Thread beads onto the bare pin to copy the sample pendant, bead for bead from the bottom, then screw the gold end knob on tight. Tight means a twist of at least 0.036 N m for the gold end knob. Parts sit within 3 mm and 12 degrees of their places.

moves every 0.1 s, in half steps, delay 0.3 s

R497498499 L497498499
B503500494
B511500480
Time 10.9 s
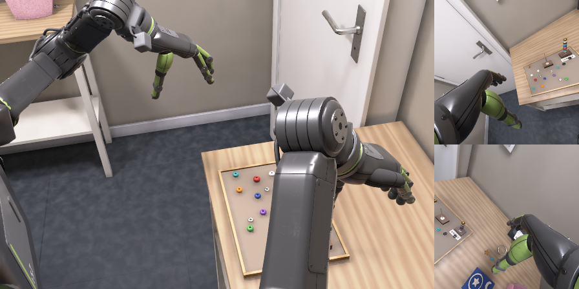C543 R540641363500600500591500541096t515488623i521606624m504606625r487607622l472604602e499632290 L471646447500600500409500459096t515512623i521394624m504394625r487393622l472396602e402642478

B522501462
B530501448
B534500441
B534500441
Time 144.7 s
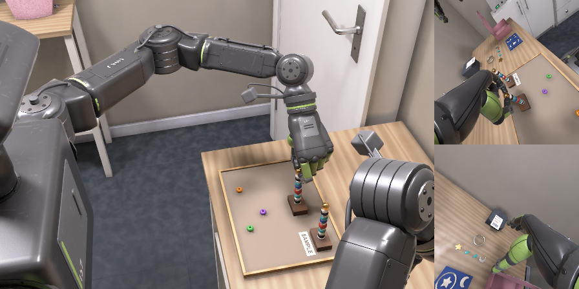C543 R559641331500600500599500517096t515488623i521606624m504606625r487607622l472604602e500632271 L530689422500600500484500599002t518466606i519443608m507455563r490457556l478458551e459639474

hold
hold
Lt501496498i501504498
Lt500499500i500501500
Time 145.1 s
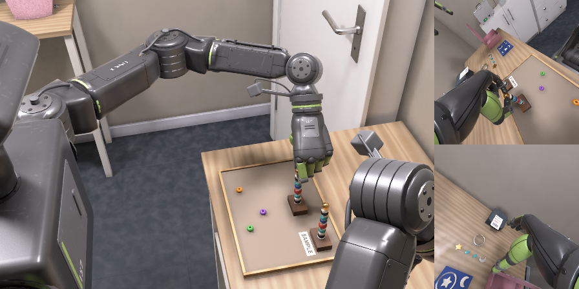C543 R559641331500600500599500517096t515488623i521606624m504606625r487607622l472604602e500632271 L530689422500600500495500600002t518466606i519443608m507455563r490457556l478458551e462640471

Lt500502500i500499500
L497498499500492500500t500504500i500497500
L498498501502454499500t500506499i499492499m500500501r500501501l500500501
L499498503502416499500t500507501i499491499m500501505r500502504l500500503
Re500500500 L499496503499408498500t500503500i499494500m500501506l500501503e447470537
L498496501497414499500m500500506r500502507l501502505e460464527
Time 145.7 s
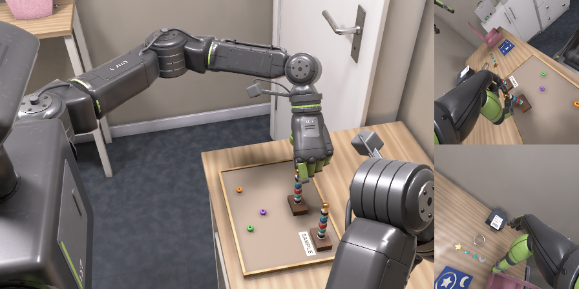C543 R559641331500600500599500517096t515488623i521606624m504606625r487607622l472604602e500632271 L530689422499600500489500599006t518469606i519441608m507455563r490457556l478458551e462640471

L497496499499420498500t500498499i500501500m499500506r500501505l500501503e470466517
L497498499500422500500m499500505r500500504l500500503
L497498499500424500500m500501504r500500502l500500502e494472501
L497496499500424500500r500500502l501501503e506474495
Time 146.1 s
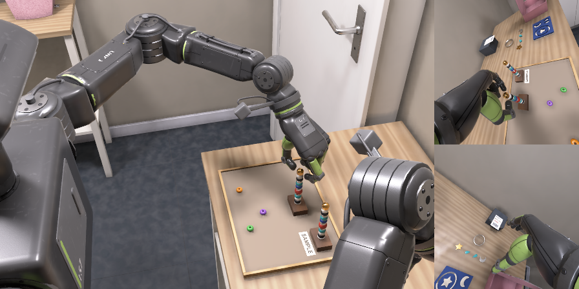C543 R558640331500600500599500517096t515488623i521606624m504606625r487607622l472604602e500632271 L530688422500600500431500572013t518473606i518433608m507456569r490460562l479460555e452635479

L497498499500420500500r500500502e520482486
L498498501499416498500e531488478
L496498500500406500500
L497494499500396500500
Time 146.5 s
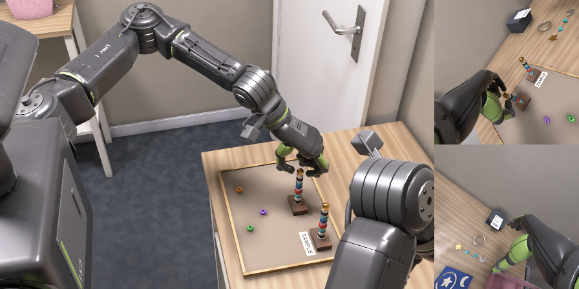C543 R558640331500600500599500517096t515488623i521606624m504606625r487607622l472604602e500632271 L530688422499600500403499523011t518472606i518434607m506457574r490460565l479461559e450629480

L497498499500392500500e575492439
L497498499500390500500e575494430
L495498498501390502500e572500424
L495500498501390502500e566502421
